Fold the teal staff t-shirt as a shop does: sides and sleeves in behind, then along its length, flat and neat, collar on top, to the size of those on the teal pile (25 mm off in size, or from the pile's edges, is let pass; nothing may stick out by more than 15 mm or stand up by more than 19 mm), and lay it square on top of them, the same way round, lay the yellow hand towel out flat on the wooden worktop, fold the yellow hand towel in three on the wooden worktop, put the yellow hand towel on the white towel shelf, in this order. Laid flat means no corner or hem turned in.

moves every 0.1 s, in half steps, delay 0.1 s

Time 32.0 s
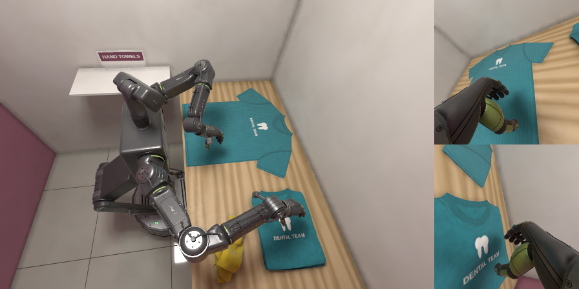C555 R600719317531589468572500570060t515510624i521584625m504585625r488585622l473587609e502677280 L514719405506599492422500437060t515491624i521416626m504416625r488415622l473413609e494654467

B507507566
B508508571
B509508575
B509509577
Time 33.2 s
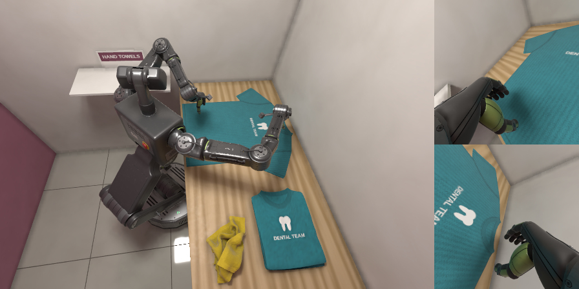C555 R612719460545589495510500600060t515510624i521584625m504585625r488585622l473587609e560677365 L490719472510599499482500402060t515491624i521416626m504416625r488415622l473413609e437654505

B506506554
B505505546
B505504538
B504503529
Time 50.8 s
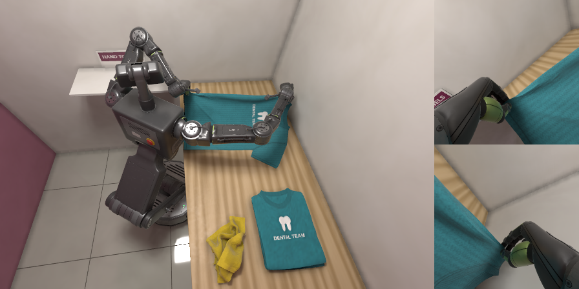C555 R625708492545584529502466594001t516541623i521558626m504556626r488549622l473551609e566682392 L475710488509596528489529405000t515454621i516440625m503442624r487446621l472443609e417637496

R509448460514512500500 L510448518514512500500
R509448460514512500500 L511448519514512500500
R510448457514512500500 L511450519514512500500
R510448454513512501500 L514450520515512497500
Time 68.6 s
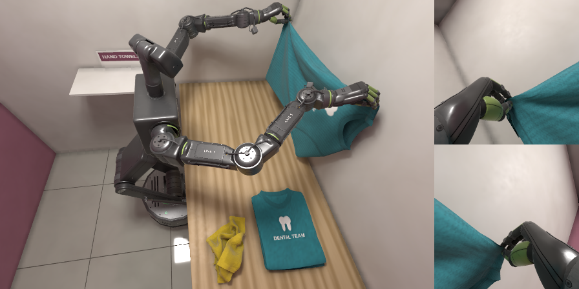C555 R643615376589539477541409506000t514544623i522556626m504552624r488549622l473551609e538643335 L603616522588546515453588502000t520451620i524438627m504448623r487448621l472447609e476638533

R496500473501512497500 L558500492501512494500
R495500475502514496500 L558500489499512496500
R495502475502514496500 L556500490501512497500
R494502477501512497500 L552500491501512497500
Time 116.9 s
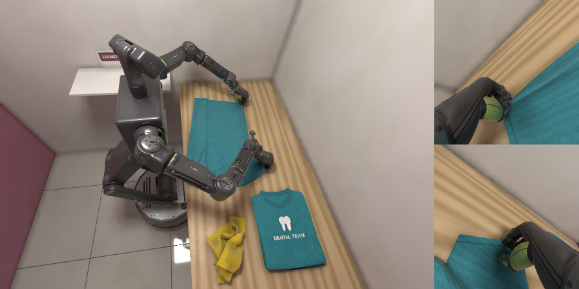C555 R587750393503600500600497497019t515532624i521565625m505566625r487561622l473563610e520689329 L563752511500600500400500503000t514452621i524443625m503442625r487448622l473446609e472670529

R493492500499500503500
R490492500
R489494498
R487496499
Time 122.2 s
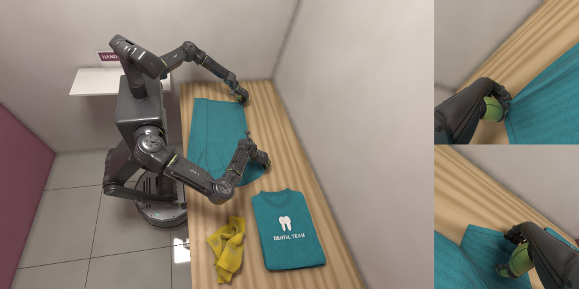C555 R580750393502600500600498497058t515510624i521583626m504583625r487584621l473586609e519691326 L563751511500600500400500503000t514452621i524443625m503442625r487448622l473446609e472670529

R497506499
R497508499
hold
R498508497498500501500t501501500
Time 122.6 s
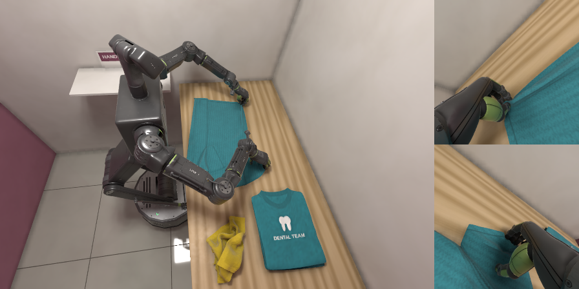C555 R580750393502600500600498497059t514510624i521583626m504583625r487584621l473586609e518691326 L563751511500600500400500503000t514452621i524443625m503442625r487448622l473446609e472670529

hold
Rm500501500
Rt501501500
hold
Rt502502501
Rt501502501r500495500l500496500
Rt501511500i500495500m500498500r500494500l500494500
Rt502520497i500490499m500495499
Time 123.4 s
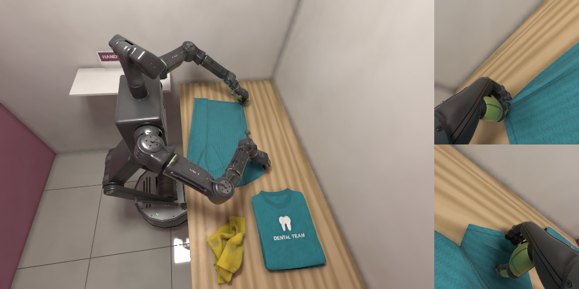C555 R580750393501600500600499497058t514510625i521583626m504583625r487582621l473583609e519691326 L563751511500600500400500503000t514452621i524443625m503442625r487448622l473446609e472670529

Rt503530494i500485498m500492499
Rt502528494i500486498m500491499r500496500l500496500
Rt501513498i500492499m500492500r500493500l500493500
R496506498t499500501m500494500r500491500l500491500
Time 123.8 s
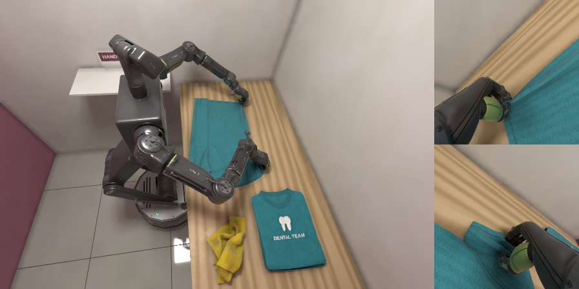C555 R580751393502600499600498497019t517538620i521568624m504575624r487577621l473578609e519691326 L563752511500600500400500503000t514452621i524443625m503442625r487448622l473446609e472670529

R494508499t499494503i500499501m500495501r500491500l500492500
Rt499493502i500500501r500493500l500494500
Rt499493502l500496500
R495510496i500501500r500497500
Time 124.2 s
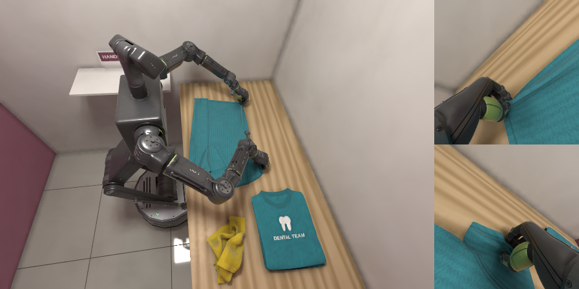C555 R580751393502600499600497497018t516535622i521566625m504569624r487567622l472569609e519691326 L563751511500600500400500503000t514452621i524443625m503442625r487448622l473446609e472670529

Rt500492502i500503500m500502501r500502500l500502500
Rt499487503i500507501m500506502r500508500l500508500
Rt499483503i500510501m500508502r500512500l500512500
Rt499483502m500509501
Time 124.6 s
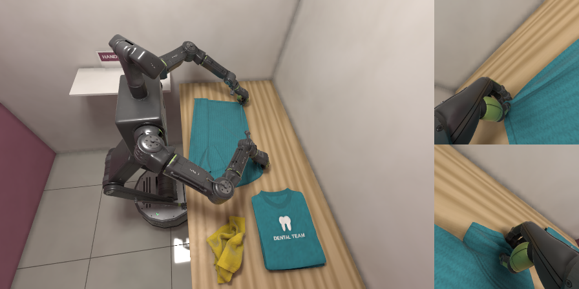C555 R580751393502600500600498497031t515528623i521574625m504573625r487574622l472577609e519691326 L563751511500600500400500503000t514452621i524443625m503442625r487448622l473446609e472670529

R495512496t500483502m500508501
R495512496t500484501m500507501
R493510497t500485501
Rt500486501
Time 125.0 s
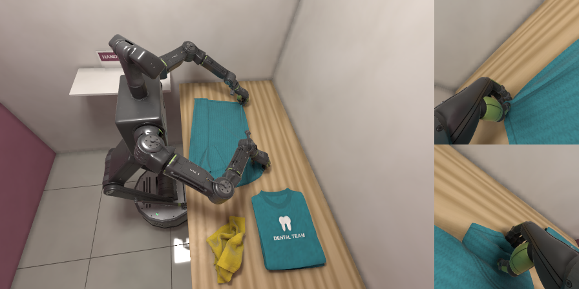C555 R580750393502600500600498497046t515517624i521577625m504579625r487577622l472579609e519691326 L563751511500600500400500503000t514452621i524443625m503442625r487448622l473446609e472670529

hold
Rt501496500m500501500r500497500l500497500
R495510496t501514498i500493499m500497499r500495500l500495500
Rt503531493i500485497m500492498
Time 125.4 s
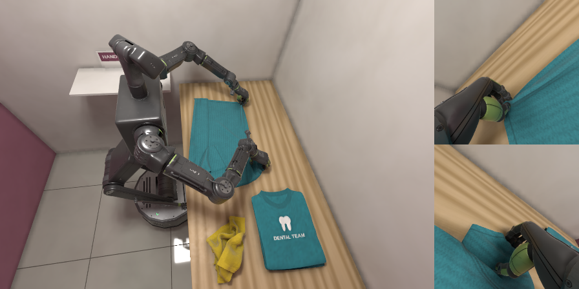C555 R580750393501600500600499497050t514513624i521576625m504579625r487575622l472577609e519691326 L563751511500600500400500503000t514452621i524443625m503442625r487448622l473446609e472670529

R495508496500500500500t505546485i499478494m500488497
R498508497t504538486i499481495m500488498r500497500l500497500
Rt502517494m500490499r500493500l500493500
R496506498t500502501i500493500m500495501r500492500l500492500
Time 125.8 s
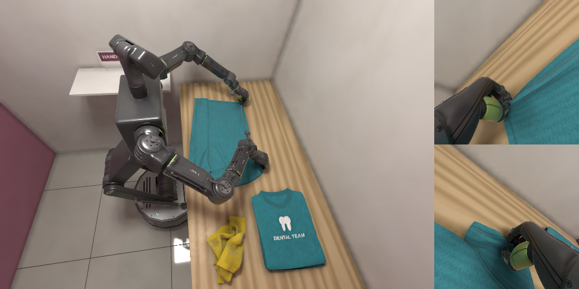C555 R580751393502600500600498497003t517546617i520562623m504566622r487570622l472572609e518691326 L563751511500600500400500503000t514452621i524443625m503442625r487448622l473446609e472670529

Rt499496503i500496500r500493500l500493500
R496508498t499493504i500497501m500499502r500494500l500494500
R496510498t499493503i500498500r500495500l500495500
Rt499493503i500500501
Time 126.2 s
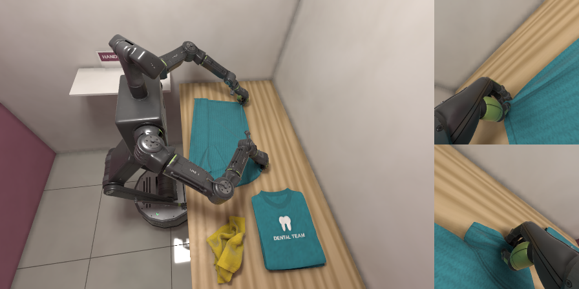C555 R580751393502600500600498497006t516541621i520560624m504563624r487562622l472564609e518691326 L563751511500600500400500503000t514452621i524443625m503442625r487448622l473446609e472670529

Rt499492503i501503501m500503501r500501500l500501500
Rt499487503i501508501m500506501r500507500l500508500
Rt499484503i501511501m500508501r500510500l500510500
Rt500483503i500511501m500508502r500509500l500509500
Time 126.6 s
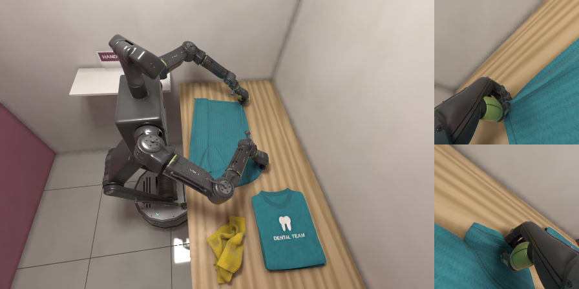C555 R580751393502600500600498497016t515535622i521565625m504567624r487567622l472569609e518691326 L563751511500600500400500503000t514452621i524443625m503442625r487448622l473446609e472670529

Rt500483503i500509501m500506502
R495512496t500484502i500506500m500504501
R495512496t500484502i500504501m500504501
R493512497t500493501i500501500m500502500r500497500l500497500
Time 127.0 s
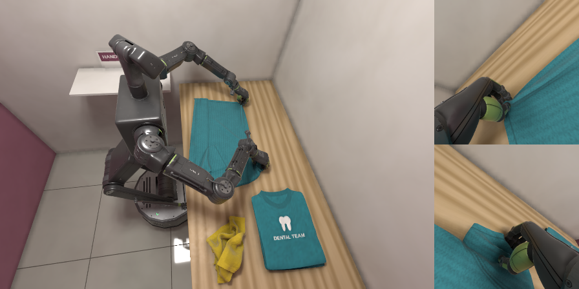C555 R580750393502600500600498497033t515525623i521574625m504572625r487572622l472574609e519691326 L563751511500600500400500503000t514452621i524443625m503442625r487448622l473446609e472670529

R492510496t501507500i500495500m500498500r500495500l500495500
Rt502521496i500488498m500494499
R495510496t503532489i499483495m500490497
Rt504532486i499483495m500490497r500498500
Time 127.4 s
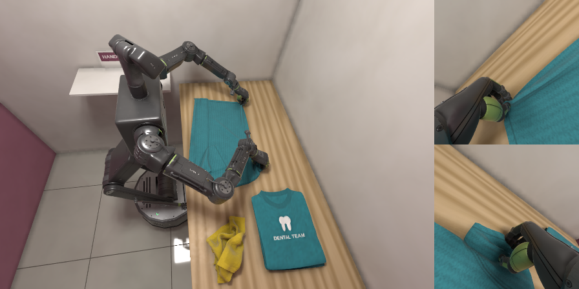C555 R580751393501600500600498497010t516541621i521564624m504567624r487567622l472569609e518691326 L563751511500600500400500503000t514452621i524443625m503442625r487448622l473446609e472670529

Rt502516493i500491497r500497500l501497500
R496506498t501503500i500496500m500498501r500497500
Rt500498502i500498500m500500501r500497500l500497500
R496508498t499495503i500499501m500500502r500497500l500497500
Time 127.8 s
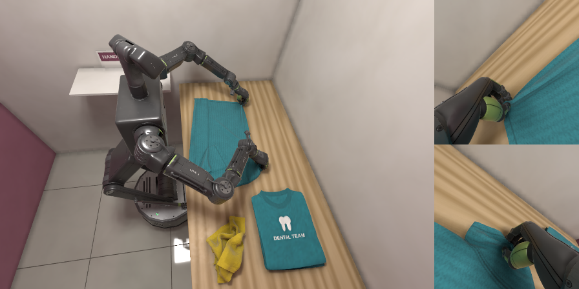C555 R580751393502600500600498497003t516545620i521562624m504563623r487562622l472565609e518691326 L563751511500600500400500503000t514452621i524443625m503442625r487448622l473446609e472670529

Rt499493503i500500501l500497500
Rt499493503i500501501
Rt500492503m500502502r500501500l500500499
R495512496t499490503m500501502l500502500
Rt499488503i500501501r500502500
R495510496t499491503i500499501m500499502r500499500l500500501
Rt500500501i500498500m500501501r500497500l500497500
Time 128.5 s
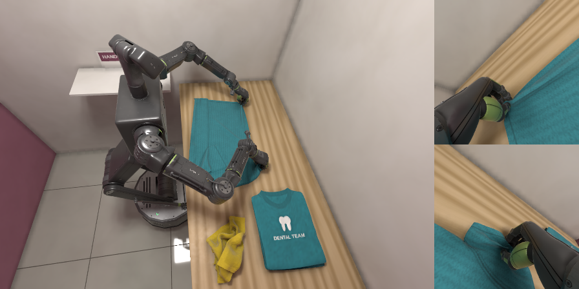C555 R580751393502600500600498497008t515539622i521563625m504562624r487563622l472565609e518691326 L563751511500600500400500503000t514452621i524443625m503442625r487448622l473446609e472670529

Rt501511497i500493498m500498499r500496500l500496500
Rt502515495i500491497m501497499r500496500l500496500
R495510496t502514495
Rt502516493i499491496m500496499
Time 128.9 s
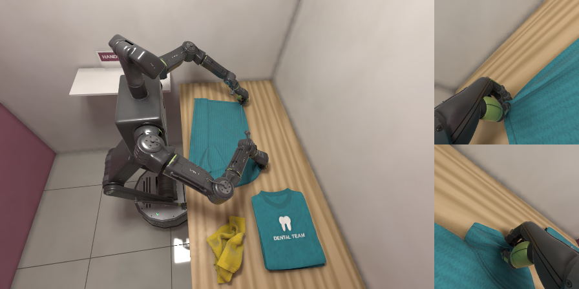C555 R580751393502600500600498497001t516544621i521560624m504560624r487559622l472561609e518691326 L563751511500600500400500503000t514452621i524443625m503442625r487448622l473446609e472670529

Rt503520490i499488495m500494498r500499500l500499500
Rt504528484i499483493m500492497
Rt505529483i499481493m501491497
Rt505530482i499480492r500499500l500499500
R498510497t505531481m500491497
Rt505532480i500479491m500490496r500498500l500498500
hold
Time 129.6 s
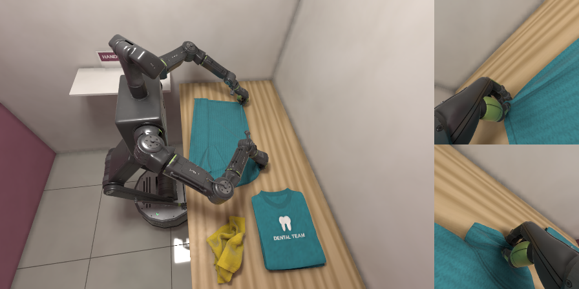C555 R580751393502600500600498497000t517546621i524560625m504558624r487556622l472558609e518691326 L563751511500600500400500503000t514452621i524443625m503442625r487448622l473446609e472670529

Ri498478491
R495508496r500499500l500499500
Rm501490496
Ri499478490
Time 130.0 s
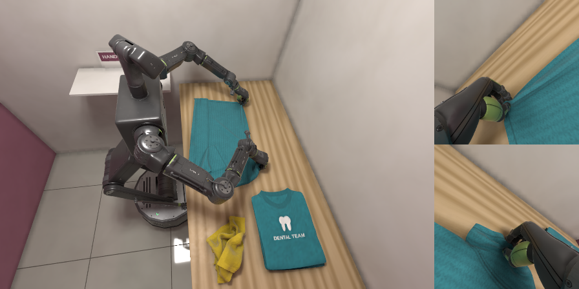C555 R580751393502600500600498497000t514547620i519560625m503558624r487555622l472557609e518691326 L563751511500600500400500503000t514452621i524443625m503442625r487448622l473446609e472670529

hold
R497510495
hold
hold
R498504497 L499496498
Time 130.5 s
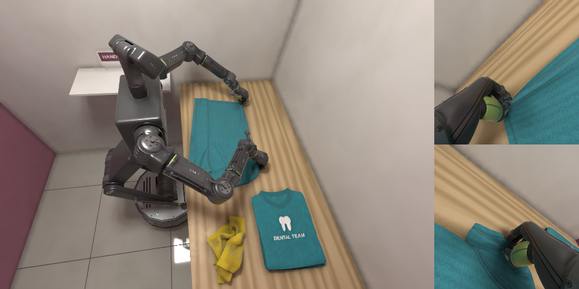C555 R580751393502600500600498497000t514547620i520560625m504558624r487555622l472557609e518691326 L563751511500600500400500503000t514452621i524443625m503442626r487448622l473446609e472670529

R501498497 L502490499
R505488497 L506482498
R508478497 L509476499
R513476498 L512478499
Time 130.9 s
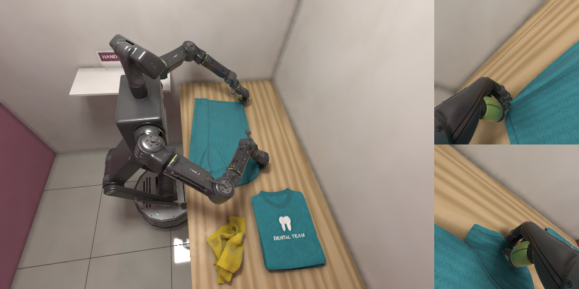C555 R581749393501600499600499497000t514547620i520560625m504558624r487555622l472557609e519690326 L565749512500600500400500503000t514452621i524443625m503442626r487448622l473446609e472669529

R517482500501500497500t506530481 L516484499501500497500
R520488501501500494500 L519490499
R520494501500500493500 L522494500499500496500
R524496500500500493500 L524494500499500496500
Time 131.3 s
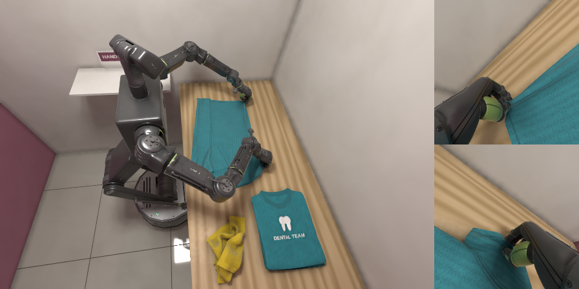C555 R585746393505600500600495497000t514547620i520560625m504558624r487555622l472557609e520690328 L569747512502600500400502503000t514452621i524443625m503442626r487448622l473446609e475669528

R526498502500500493500 L526496502501500494500
R530498501500500493500 L527498501
R530498501500500493500 L528498502499500496500
R533496502500500493500 L532496500501500494500
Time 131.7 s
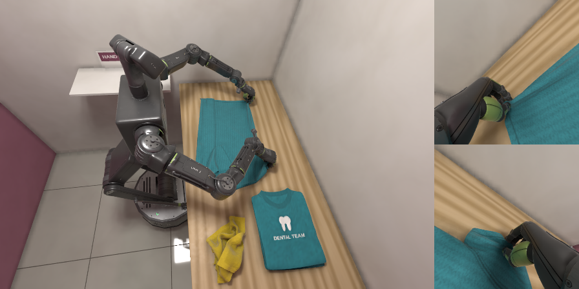C555 R593746394510600499599490497000t514547620i520560625m504558624r487555622l472557609e521690331 L576747513505600500400505503000t514452621i524443625m503442626r487448622l473446609e479672524

R534496501500500493500 L533496502501500494500
R533498502500500493500e507496522 L532496500
R527498501501500494500l500499500e508494519 L526496502501500497500
R522498500501500494500 L519496499
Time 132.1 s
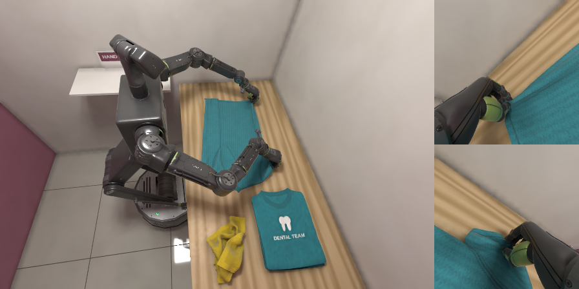C555 R600746395514599499599486497000t515548620i520560625m504558624r487555622l472557609e522689335 L583747513507600500400507503000t514452621i524443625m503442626r487448622l473446609e483674520

R514496500 L512498499501500497500
R506496498 L506496498
hold
R499498498
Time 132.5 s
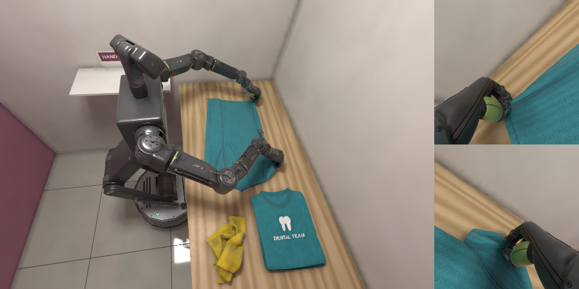C555 R602746395515599500599485497000t515548620i520560625m504558624r487555622l472556609e522689336 L585747513509600500400509503000t514452621i524443625m503442626r487448622l473446609e485675519

hold
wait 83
R494492499 L496494498
R489484498 L494490499501500497500
R484476499501500497500 L492484498
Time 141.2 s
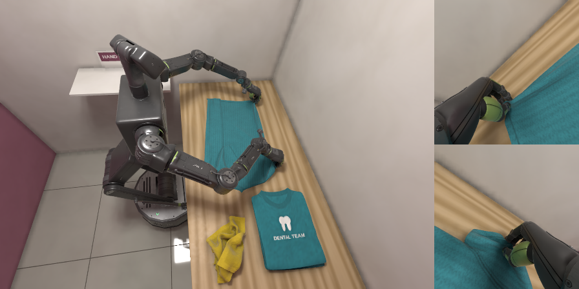C555 R601745395515599500599485497000t515548620i520560625m504558624r487555622l472556609e522689335 L585746513509600500400509503000t514452621i524443625m503442626r487448622l473446609e484675519

R479470497499500496500 L489482498499500496500
R474464498499500496500 L487480499499500496500e492480510
R472460498i499477490r500499500 L486478497501500494500e489480512
R468460500501500497500 L486476497501500494500
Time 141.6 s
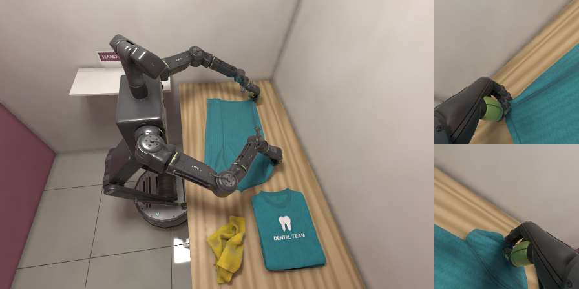C555 R597738395518598499598482497000t515548620i523560625m504558624r487555622l472556609e522687331 L583742513513599500401513504000t514452621i524443625m503442626r487448622l473446609e481671522

R467460498499500496500m501489495 L484480499499500496500
R468462500499500496500t505528482i490483492m500488495r500499500 L484480499498500494500
R467464498499500496500l500499500 L482482498500500493500
R463464499501500494500t505528482 L482484498500500493500
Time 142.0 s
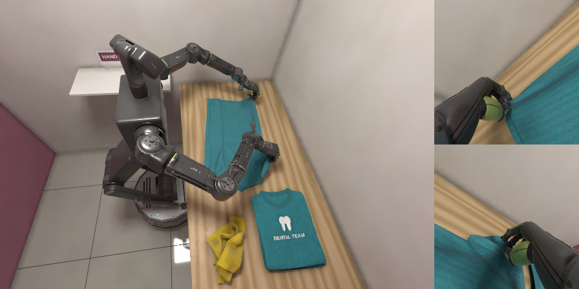C555 R590730395522598499598478497000t514551619i527557625m503560625r487554622l472556609e521685326 L580739513517599500402517503000t514452621i524443625m503442626r487448622l473446609e477669526

R463462499501500494500i493480491m502487495 L482484498500500493500
R460462498500500493500e497486485 L479484497499500491500
R458462499500500493500e498484487 L477484499500500490500
R458464499502500492500i498477490m502484493r500499500 L477484499500500490500e472494516
